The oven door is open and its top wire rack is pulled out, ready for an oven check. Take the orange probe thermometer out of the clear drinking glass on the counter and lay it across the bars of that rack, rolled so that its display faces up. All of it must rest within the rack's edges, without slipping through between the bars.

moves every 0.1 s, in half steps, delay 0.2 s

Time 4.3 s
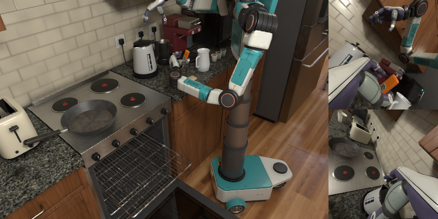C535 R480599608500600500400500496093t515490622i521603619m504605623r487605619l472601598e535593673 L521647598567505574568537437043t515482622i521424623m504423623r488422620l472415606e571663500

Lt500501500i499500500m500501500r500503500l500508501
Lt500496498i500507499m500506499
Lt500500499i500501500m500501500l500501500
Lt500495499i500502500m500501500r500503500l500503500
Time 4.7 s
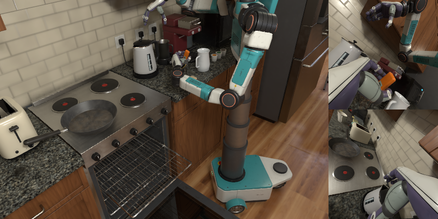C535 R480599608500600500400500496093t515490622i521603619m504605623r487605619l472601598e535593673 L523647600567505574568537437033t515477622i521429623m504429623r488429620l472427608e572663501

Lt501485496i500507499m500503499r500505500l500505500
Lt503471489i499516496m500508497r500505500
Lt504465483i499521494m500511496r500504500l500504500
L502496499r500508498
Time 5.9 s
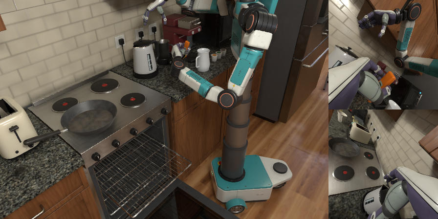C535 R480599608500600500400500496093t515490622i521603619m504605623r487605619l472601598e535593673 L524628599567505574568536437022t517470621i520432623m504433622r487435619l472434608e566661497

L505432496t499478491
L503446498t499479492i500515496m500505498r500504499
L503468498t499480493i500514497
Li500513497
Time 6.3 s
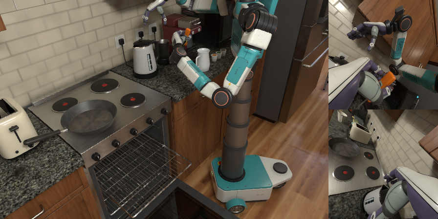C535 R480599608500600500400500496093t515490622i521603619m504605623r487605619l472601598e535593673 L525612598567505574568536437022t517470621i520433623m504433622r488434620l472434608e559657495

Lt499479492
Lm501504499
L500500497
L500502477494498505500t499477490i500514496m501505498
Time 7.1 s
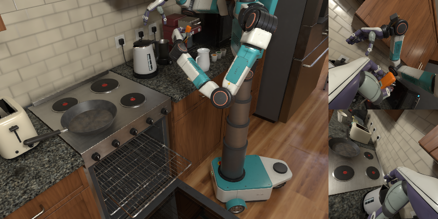C535 R480599608500600500400500496093t515490622i521603619m504605623r487605619l472601598e535593673 L525611591565513575568535436023t515471621i521433623m505433622r487434620l472434608e559654484

L504516399472494519500t502471487i499518495m500508498
L506518398469494518500
L505520396469494518500t501472488i500517495m500507498r500505499
L502526399470494520500t501474489i500516496m500506498
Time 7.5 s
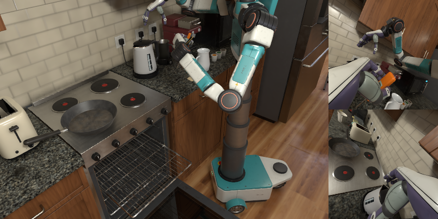C535 R480599608500600500400500496093t515490622i521603619m504605623r487605619l472601598e535593673 L526616569557538573567530432022t515471621i520433623m504433622r488434620l472434608e564643462

L499536406470496520500t501475490i500515496
L495552416470496517500t500476490i500514496m500505498
L489570428474496515500t500477491
L484584445476496515500t500478491i500513496
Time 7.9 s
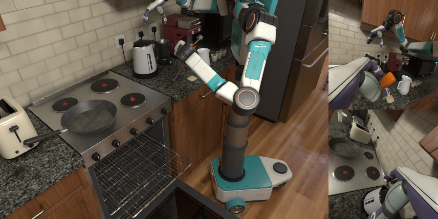C535 R480599608500600500400500496093t515490622i521603619m504605623r487605619l472601598e535593673 L526624547547561564566524429022t515471621i521433623m504433622r487434620l472434608e575632446

L480592460480496513500t500477491
L479596468481496512500t501476490i499514496
L478598471481496512500t501473488i499516496m501507498r501506498
L480598473481496512500t502471487i499517496
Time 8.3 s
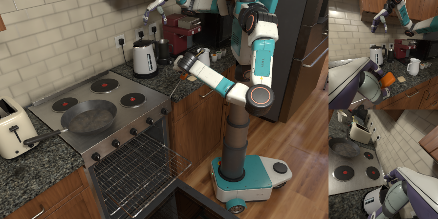C535 R480599608500600500400500496093t515490622i521603619m504605623r487605619l472601598e535593673 L521643535538575554567518428023t515471621i521433622m504433622r487434620l472434608e582631443

L478596474483496510500i500518495m500508497r501507498
L478598474483496510500r500506498
L478598474481496512500t501472487m500507497
L479598476481496512500t501473488i499516496m501506498
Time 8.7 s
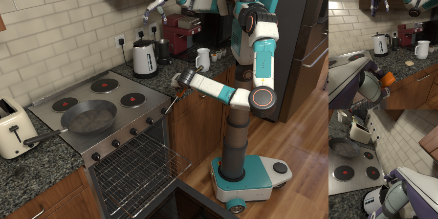C535 R480599608500600500400500496093t515490622i521603619m504605623r487605619l472601598e535593673 L516665529530585544568514428022t515470621i521433623m504433622r488434620l472434608e585634445

L478596474484496512500
L478598474484496512500t501474489m500506498r501505499
L480598473481496512500
L478598474481496512500t500476490i499516496
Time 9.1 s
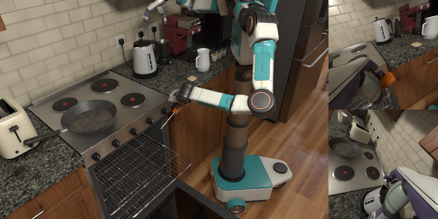C535 R480599608500600500400500496093t515490622i521603619m504605623r487605619l472601598e535593673 L511688522521592534569511428022t515470621i521433623m505433622r487434619l472434608e586639449

L478598474481496512500i499515496
L478596474481496512500
L478596474484496512500t500477491m501506498
L478598474484496512500
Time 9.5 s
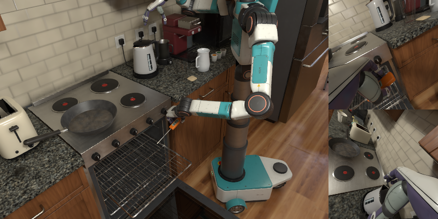C535 R480599608500600500400500496093t515490622i521603619m504605623r487605619l472601598e535593673 L506711516513597521570506429022t515470621i520433623m504433622r488434620l472434608e585645455

L479598476481496512500
L478596474481496512500
L479594476484496512500
L482584479486496511500
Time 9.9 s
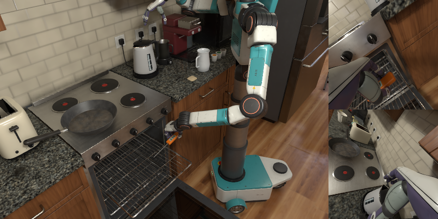C535 R480599608500600500400500496093t515490622i521603619m504605623r487605619l472601598e535593673 L500733510504600509571503430023t515471621i520433623m505433622r488434620l472434608e582652465

L483572480486496508500
L485558484488496507500
L492544489490498507500
L495524494
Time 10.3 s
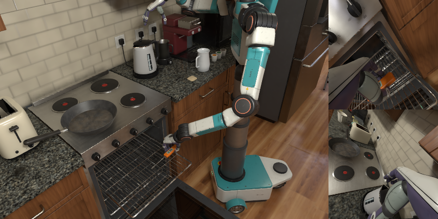C535 R480599608500600500400500496093t515490622i521603619m504605623r487605619l472601598e535593673 L496751505498600498573500432023t515471621i520433623m505433622r488434620l472434608e577656474

Lt501476490
hold
hold
hold
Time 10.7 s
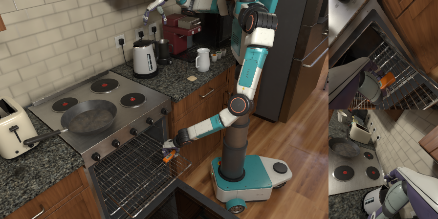C535 R480599608500600500400500496093t515490622i521603619m504605623r487605619l472601598e535593673 L495755504495600495574500432023t515471621i520433623m505433622r488434620l472434608e576657477

R500498500 L500504500
Re496506498 L500514500e503518508
Re491512494 L500524500e508532507
R501498502e488516494 L502530499e508538504
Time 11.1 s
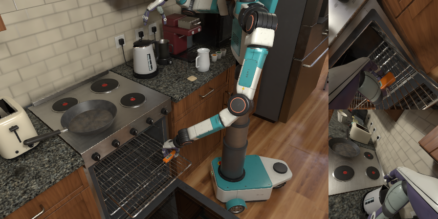C535 R480599608500600500400500496093t515490622i521603619m504605623r487605619l472601598e535594673 L495757504495600495574500432023t515471621i520433623m505433622r488434620l472434608e575659478

Re487516492 L499528498e505536504
R502498499e490516493 L500526500e504532502
Re491512494 L500522500e502526503
R500500500 L500512500e502518503
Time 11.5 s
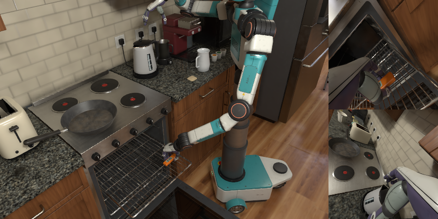C535 R480599608500600500400500496093t515490622i521603619m504605623r487605619l472601598e533597671 L495764504495600495574500432023t515471621i520433623m505433622r488434620l472434608e577667478

Le502508503
hold
hold
hold
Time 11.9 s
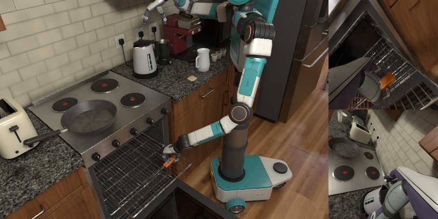C535 R480599608500600500400500496093t515490622i521603619m504605623r487605619l472601598e532598671 L495765504495600495573500432023t515471621i520433623m505433622r488434620l472434608e577669479

L500500500
L500506500
L500518500
L500530500
L500534500
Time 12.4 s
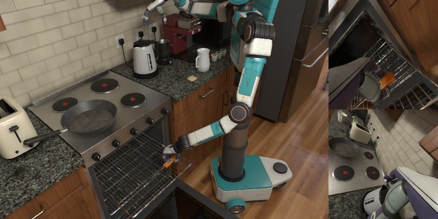C535 R480599608500600500400500496093t515490622i521603619m504605623r487605619l472601598e532598671 L495767504495600495574500432023t515471621i520433623m505433622r488434620l472434608e576669480

L498532501
L500526500
L499516498t501484495i500509498m500503499r500503499
L500508500t500497499i500502500m500501500r500501500
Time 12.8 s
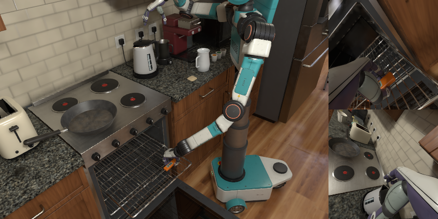C535 R480599608500600500400500496093t515490622i521603619m504605623r487605619l472601598e532598671 L495774504495600495574500432023t515471621i520433623m505433622r488434620l472434608e570670487

Lt500501500i500499500m500499500r500499500l500499500
hold
Lt500501500i500499500m500499500r500499500l500498500
Lm500499500r500499500l500498500
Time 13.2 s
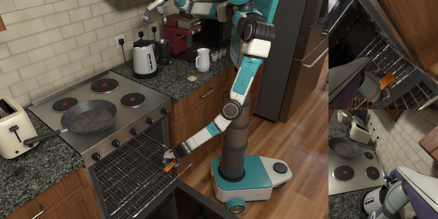C535 R480599608500600500400500496093t515490622i521603619m504605623r487605619l472601598e532598671 L495775504495600495574500432026t515472621i520431623m504431623r488432620l472434608e569670488

Lt500504500i500496500m500496500r500496500l500495500
Lt499510500i500491500m500492500r500491500l500490500
Lt499514500i500488499m500491500r500490500l500489499
Lt499514500i501488499m500495500
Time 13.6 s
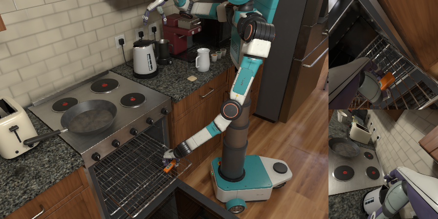C535 R480599608500600500400500496093t515490622i521603619m504605623r487605619l472601598e532598671 L495775504495600495574500432032t515475621i520429623m504428623r488428620l472428608e569670488

Lt500510501l500496499
Lt500507501i501501500
Lt501503501i500504501
hold
